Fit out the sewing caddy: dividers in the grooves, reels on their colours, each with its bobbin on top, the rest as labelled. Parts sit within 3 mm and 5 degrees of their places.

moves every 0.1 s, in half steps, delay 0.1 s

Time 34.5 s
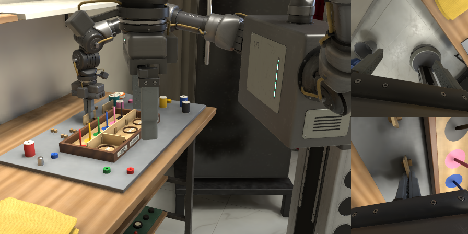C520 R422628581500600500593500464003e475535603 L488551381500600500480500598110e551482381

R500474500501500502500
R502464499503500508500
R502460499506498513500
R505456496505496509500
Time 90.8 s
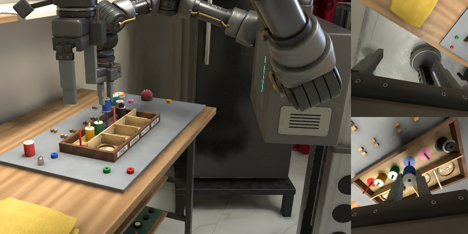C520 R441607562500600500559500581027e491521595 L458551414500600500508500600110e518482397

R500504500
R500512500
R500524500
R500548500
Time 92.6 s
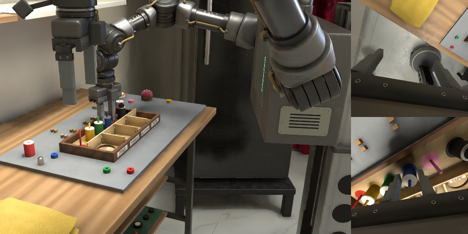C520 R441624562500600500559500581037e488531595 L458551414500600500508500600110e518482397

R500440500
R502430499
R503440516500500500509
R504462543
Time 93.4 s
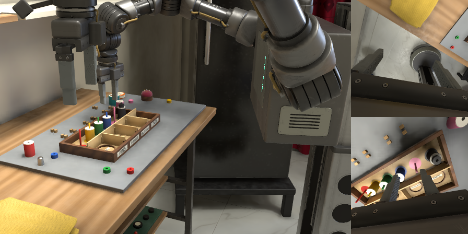C520 R442609579500600500561500579046e496522609 L458551414500600500508500600110e518482397

R513518618500504500500
R511520614500506500500
R511524600
R509524577502502499500
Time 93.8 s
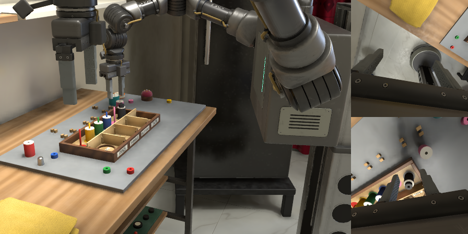C520 R445613602500600499563501577046e502525621 L458551414500600500508500600110e519483397

R505516545502502499500
R502506518
hold
hold
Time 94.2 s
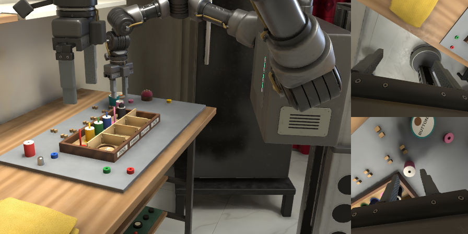C520 R446616611500600500564500577046e503526623 L458550414500600500508500600110e519483397

R500500500
R500504500
R500520500
R500538500
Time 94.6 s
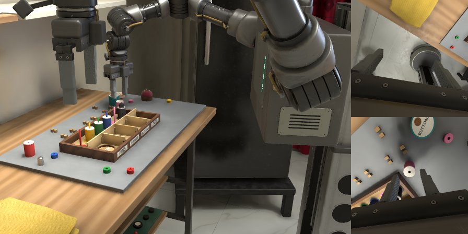C520 R446617611500600500564500577046e503527623 L458551414500600500508500600110e519483397

R500546500e494538506
R500540500
R500524500
hold
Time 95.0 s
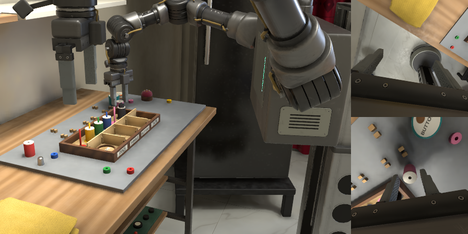C520 R445624610500600500564500577046e501533624 L458551414500600500508500600110e519482397

hold
R502498499500500500460
R501500502500500500460
R501500502498500501460
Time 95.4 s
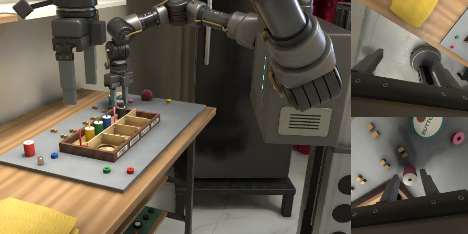C520 R446625610500600500564500577033e501533624 L458551414500600500508500600110e519482397

hold
R500496500500500500500
R500478494
R499452485
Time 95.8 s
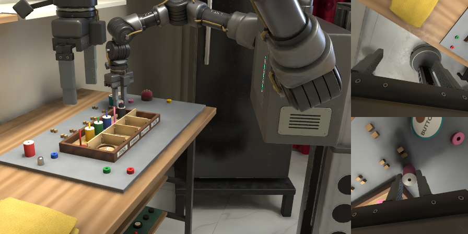C520 R446625611500600500564500577028e502532624 L458551414500600500508500600110e518482397

R500430464
R502420438
R502428413
R501444396
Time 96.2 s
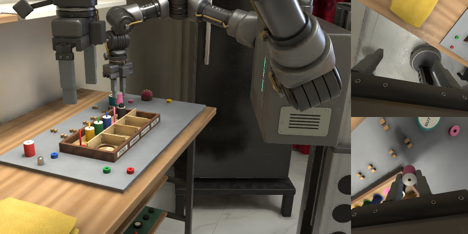C520 R446613604500600500564500577028e502526622 L458550414500600500508500600110e518482397

R499464391e480460439
R500482394e479468437
R501500415
R502514442
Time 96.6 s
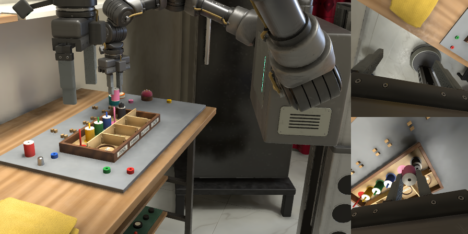C520 R446605583500600500564500577028e498518610 L458551414500600500508500600110e518482397

R499514473
hold
hold
hold
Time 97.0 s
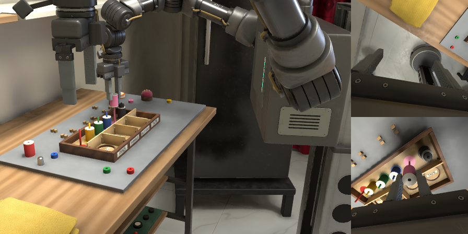C520 R446607575500600500564500577028e496520607 L458551414500600500508500600110e518483397

hold
R500502500
R500506500
R500514500
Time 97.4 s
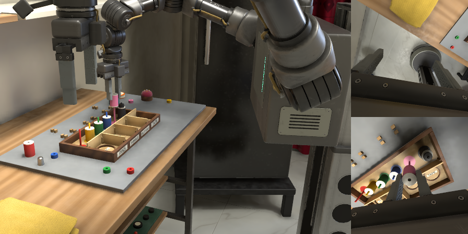C520 R446607575500600500564500577028e496520607 L458551414500600500508500600110e519483397

R500524500
R500546500
R500566500
R501570502
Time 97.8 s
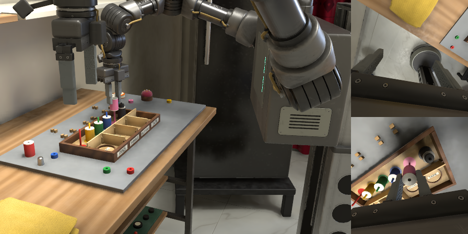C520 R446614575500600500564500577028e494526607 L458551414500600500508500600110e519483397

R501558502
R500532500
R502512499501500502500
hold
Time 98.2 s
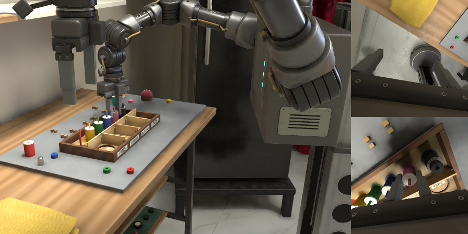C520 R446623575500600500564500577029e493530607 L458551414500600500508500600110e519483397

hold
hold
R500502500500500500510
R500502500500500500508
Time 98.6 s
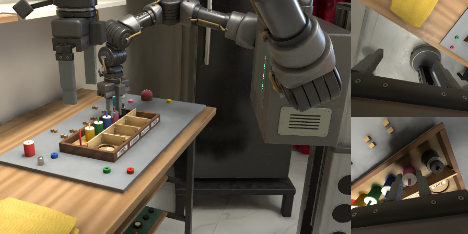C520 R446623575499600500564500577028e493530607 L458551414500600500508500600110e518483397

hold
hold
R500486500
R500466500
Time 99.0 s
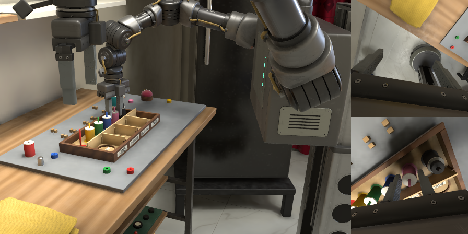C520 R446623575500600500564500577036e493530607 L458551414500600500508500600110e519483397

R500444500
R502432499e511452496
R501438510
R505460532
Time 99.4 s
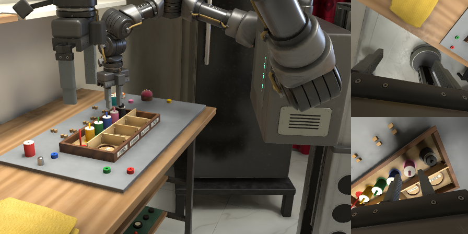C520 R446611575499600500564500577036e495522607 L458550414500600500508500600110e518482397

R508486561499500498503
R510498587
R512508606
R514512611
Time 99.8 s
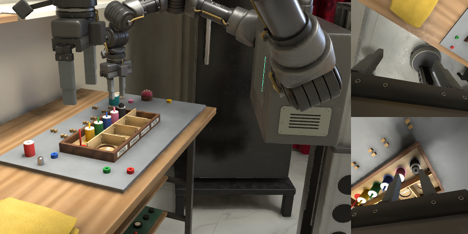C520 R448609591500600500564500577039e501521617 L458551414500600500508500600110e518482397

R514514611
R514516609e534506550
R513520607
R513522607
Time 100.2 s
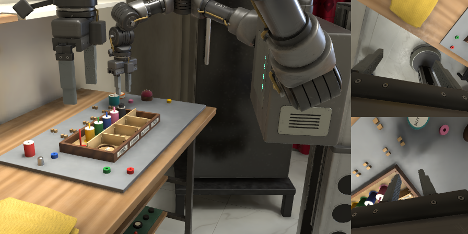C520 R450613614500600500564500577039e507523628 L458551414500600500508500600110e518482397

R512524606
R512528604e523534537
R510530585
R508532563
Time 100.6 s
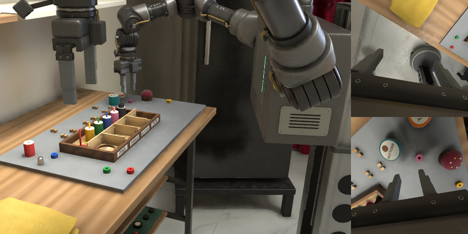C520 R453619634500600499564500577039e511530635 L458551414500600500508500600110e518483397

R505522534
R503512514
hold
hold
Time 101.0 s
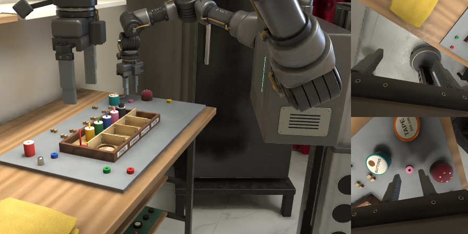C520 R453622639500600500564500577039e512532636 L458551414500600500508500600110e519482397

hold
hold
R500520500
R500540500e498536507
R502550499
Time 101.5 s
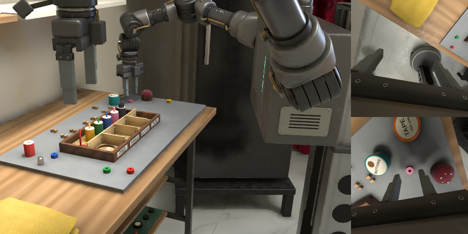C520 R453625638500600500564500577039e511535636 L458551414500600500508500600110e518482397

R500544500
R500526500
hold
hold
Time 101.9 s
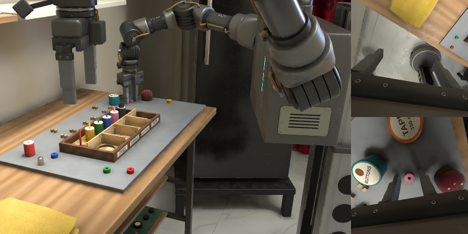C520 R453631639500600500564500577039e511539637 L458551414500600500508500600110e518482397

R499500498500500500460
hold
hold
hold
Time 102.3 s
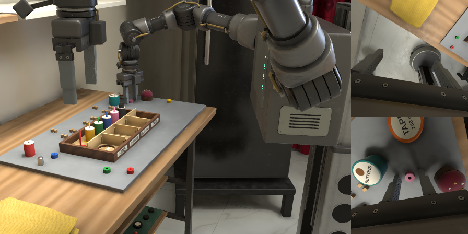C520 R453632639500600500564500577024e511539636 L458551414500600500508500600110e518482397

hold
hold
R500496500
R500476494
R498456482
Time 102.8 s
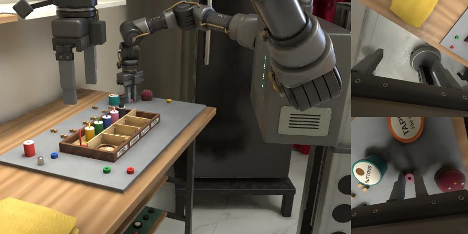C520 R453631638500600500564500577019e511538637 L458551414500600500508500600110e518482397

R494442451
R490438421
R489446398
R488456388
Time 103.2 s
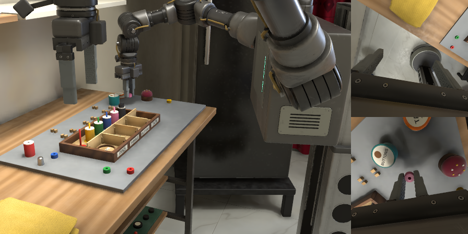C520 R452621630500600500564500577019e510533635 L458550414500600500508500600110e518482397

R486466382500500500500
R486472382e466476448
R487478382e464466438
R487482382e465470434
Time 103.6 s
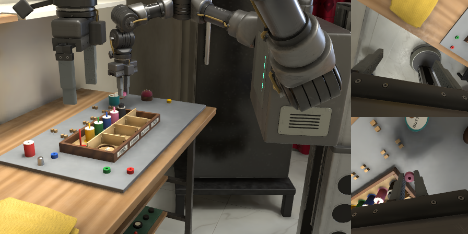C520 R449613607500600500564500577019e505528627 L458551414500600500508500600110e518482397

R486488382e462484432
R486496391e463498434
R488504415e471502446
R493514441
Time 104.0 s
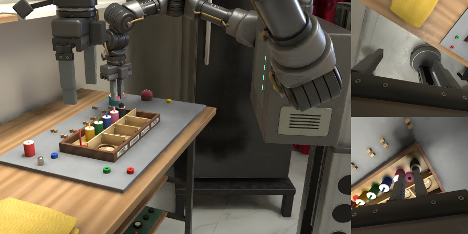C520 R447611583500600501564500577019e497524613 L458550414500600500508500600110e518482397

R496510470
hold
hold
hold
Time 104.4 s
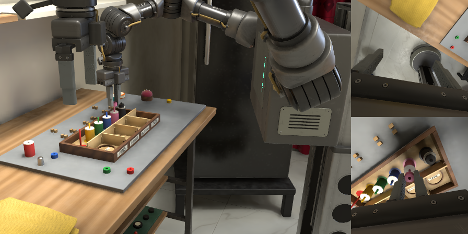C520 R446613575500600500564500577019e495525608 L458551414500600500508500600110e518482397

hold
R500502500
R498506501
R499512503
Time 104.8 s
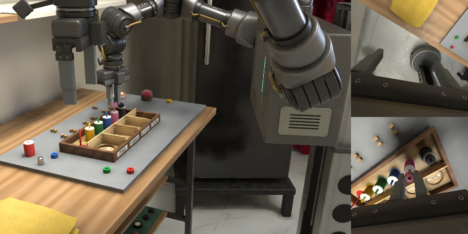C520 R446613575500600500564500577019e495525608 L458551414500600500508500600110e518482397

R501520502
R503532501
R500538500
R500530500
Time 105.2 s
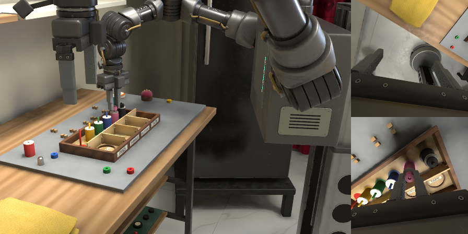C520 R446617575500600500564500577019e494527608 L458550414500600500508500600110e519482397

hold
hold
R500506500
R500502500499500498510
R500502500499500498509
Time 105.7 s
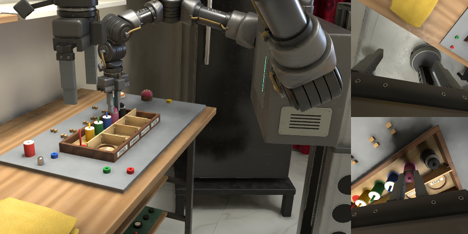C520 R445619575499600500564500577019e493529608 L458551414500600500508500600110e518483397

R500502500500500500500
hold
R500494500
R500478500
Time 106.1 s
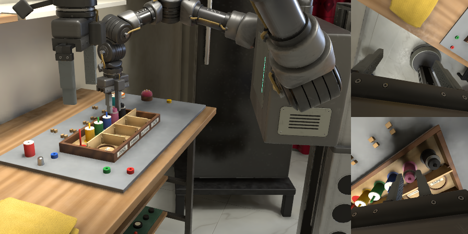C520 R445619575500600500564500576028e493529608 L458551414500600500508500600110e518483397

R503460501
R507454508
R515460518500500500511
R531476540
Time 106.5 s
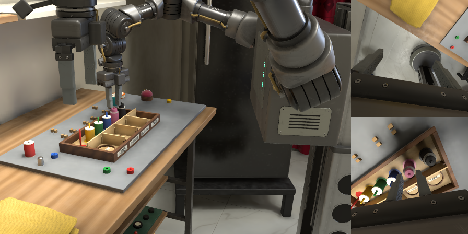C520 R446612576500600500564500576028e496524610 L458551414500600500508500600110e518482397

R547490564
R560502583
R564506588e561496587
R566508590
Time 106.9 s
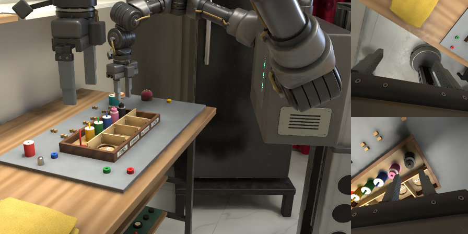C520 R454610587500600500564500577039e502523621 L458551414500600500508500600110e518482397

R566508588
R566510588
R564514588
R564516590
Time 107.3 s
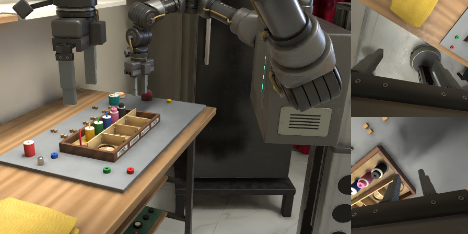C520 R467611605499600500564500576039e516524638 L458551414500600500508500600110e518482397

R566516590
R566518588e580516555
R565518586
R562522584
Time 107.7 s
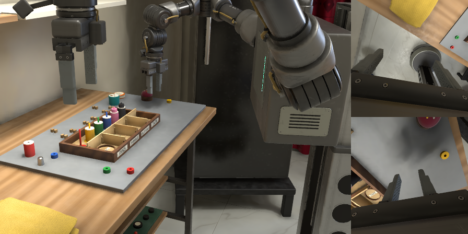C520 R481615623500600500564500577039e532528651 L458551414500600500508500600110e518483397

R558524578
R544526561
R529524541
R513516519
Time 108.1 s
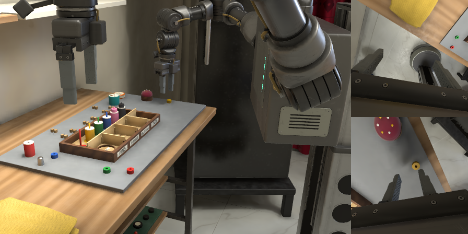C520 R493620640500600500564501577039e548535660 L458550414500600500508500600110e519483397

R506506504
hold
hold
hold
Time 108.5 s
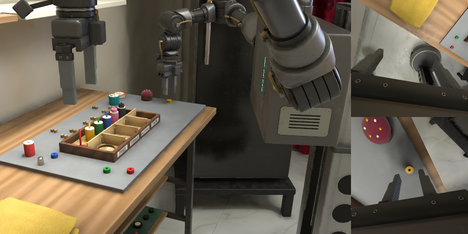C520 R494622641500600500564500577039e549536660 L458551414500600500508500600110e519483397

R500520500
R500542500
R500550500
R500542500
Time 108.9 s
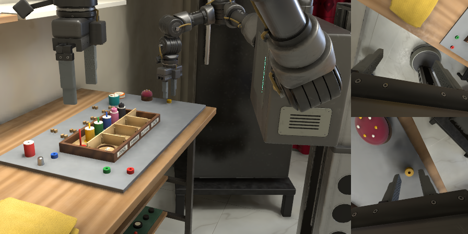C520 R494628641500600500564500577039e547538660 L458551414500600500508500600110e519483397

R500524500
R500510500
hold
R500500500500500500461
hold
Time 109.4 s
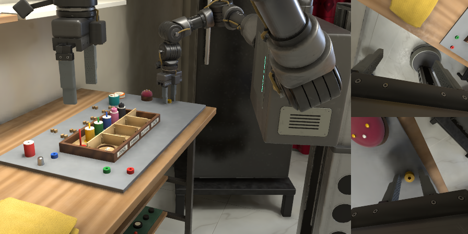C520 R494632641500600500564500577039e547540660 L458551414500600500508500600110e519483397

hold
hold
hold
hold
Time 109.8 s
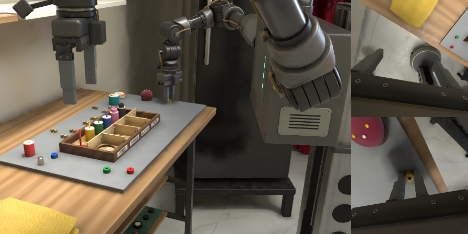C520 R494632641500600500564500577020e547540660 L458551414500600500508500600110e518483397

R499496498
R496484493e497484497
R490470484
R476460460
R461462433
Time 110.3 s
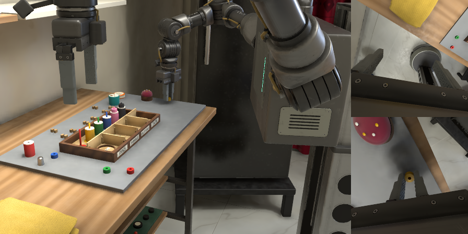C520 R492627638500600500565500576020e545536658 L458550414500600500508500600110e519483397

R449464412
R445470405
R441472400
R441474400e419468441
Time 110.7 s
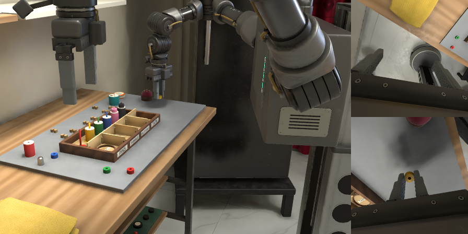C520 R482621622500600500564500577020e533532652 L458551414500600500508500600110e519483397

R441474400
R441476400
R441480400
R439482400
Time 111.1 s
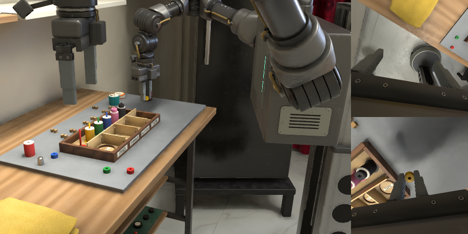C520 R469615599500600500564500576020e513526635 L458551414500600500508500600110e518482397

R441482400
R441484400e438486411
R441484400e443486405
R441484400
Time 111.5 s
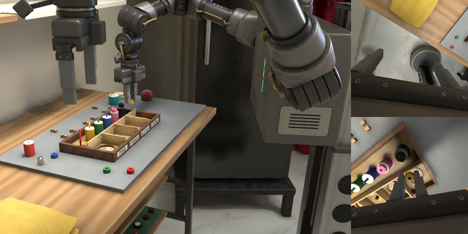C520 R458612581500600500564500576020e503524622 L458551414500600500508500600110e518482397

R440486398
R441488400
R441492400
R438494398
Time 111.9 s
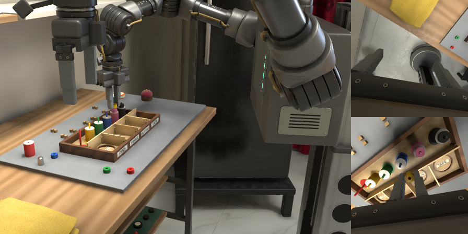C520 R444610557501600500564500576020e490523594 L458551414500600500508500600110e518482397

R441500402
R445506407
R457514428
R471518453
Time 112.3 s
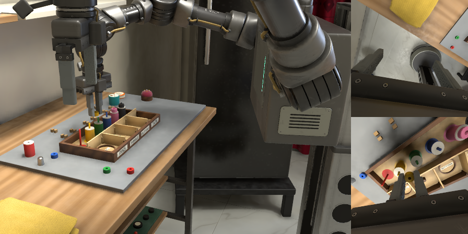C520 R434611539501600500564499577020e486528569 L458551414500600500508500600110e518482397

R485516480
hold
hold
hold
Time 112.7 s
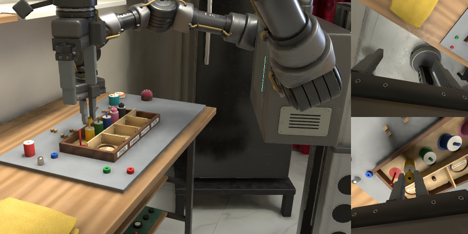C520 R432613536500600500564500577020e486530564 L458551414500600500508500600110e518482397

hold
R500502500
R499504503
R499512503
